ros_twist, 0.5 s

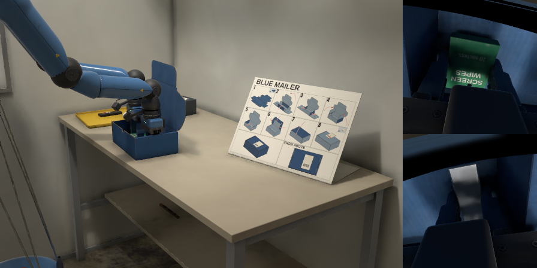R 566 -100 16, 0 0 -100, 6 -100 0, 31. L 556 48 28, 0 0 -100, 6 -100 0, 54. Base. Camera 27 -1653 574, 41 86 -29, 90 -43 0

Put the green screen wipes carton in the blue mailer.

right_twist: {linear: {x: -0.001, y: 0.000, z: -0.003}, angular: {x: 0.00, y: 0.01, z: 0.00}}
right_gripper: {position: 0.046}
left_twist: {linear: {x: 0.000, y: 0.000, z: -0.028}, angular: {x: 0.00, y: 0.01, z: 0.00}}
left_gripper: {position: 0.069}
cmd_vel: {linear: {x: 0.000, y: 0.000}, angular: {z: 0.000}}
